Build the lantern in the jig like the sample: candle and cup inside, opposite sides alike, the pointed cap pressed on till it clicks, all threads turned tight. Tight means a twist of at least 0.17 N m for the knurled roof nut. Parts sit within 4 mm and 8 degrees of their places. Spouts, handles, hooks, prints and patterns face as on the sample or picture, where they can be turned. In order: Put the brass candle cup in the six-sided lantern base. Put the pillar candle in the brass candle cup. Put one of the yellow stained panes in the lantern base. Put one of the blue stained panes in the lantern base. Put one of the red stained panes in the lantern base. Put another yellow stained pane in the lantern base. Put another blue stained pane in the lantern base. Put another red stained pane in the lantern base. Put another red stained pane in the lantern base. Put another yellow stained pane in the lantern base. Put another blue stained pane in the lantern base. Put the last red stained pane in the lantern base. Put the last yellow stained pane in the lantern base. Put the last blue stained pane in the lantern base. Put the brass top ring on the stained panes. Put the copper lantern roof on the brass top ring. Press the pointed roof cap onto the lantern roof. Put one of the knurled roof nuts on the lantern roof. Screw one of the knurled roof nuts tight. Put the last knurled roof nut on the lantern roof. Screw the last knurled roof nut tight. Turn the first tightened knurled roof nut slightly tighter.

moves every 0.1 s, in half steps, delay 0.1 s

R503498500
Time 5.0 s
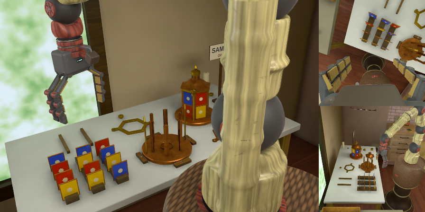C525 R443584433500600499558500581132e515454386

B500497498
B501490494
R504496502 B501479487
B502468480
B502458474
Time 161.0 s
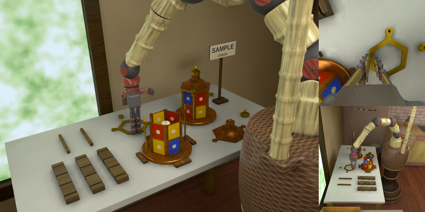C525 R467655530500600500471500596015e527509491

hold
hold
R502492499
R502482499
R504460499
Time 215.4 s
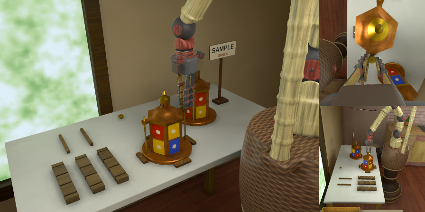C525 R519614506500600500452500588022e573463465

R502496499498618501500
R503496500498618501500
R503496500500618500500
R503496500501618502500
R503496500501618502500
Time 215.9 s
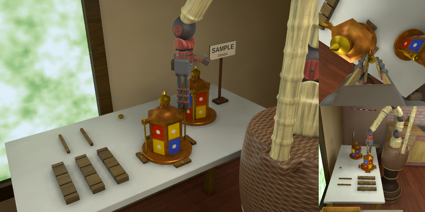C525 R519614506500600500551500586022e573464465

R503496500500618503500
R503496500500616503500
R503496500501616502500
R503496500501618502500
R503496500501618502500
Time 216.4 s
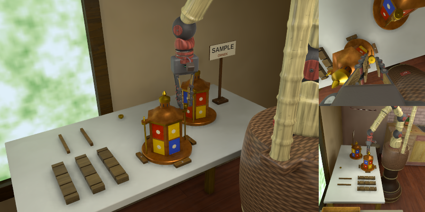C525 R519614505500600500600500501022e573464465

R503494500500618503500
R503494500500616503500
R503494500501616502500
R503494500500616500500
R503494500500618500500
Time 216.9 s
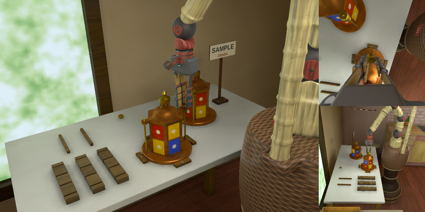C525 R519614505500600500553500415022e573464465

R504494499500618500510
R504494499500618500500
R504494499500610500500
R504494499500572500500
hold
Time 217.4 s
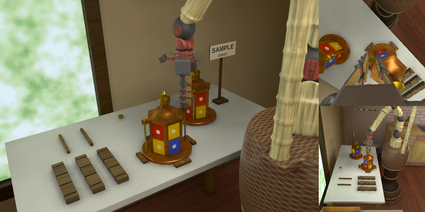C525 R519613506500600500464500407027e573463465

hold
hold
hold
R502498499
hold
hold
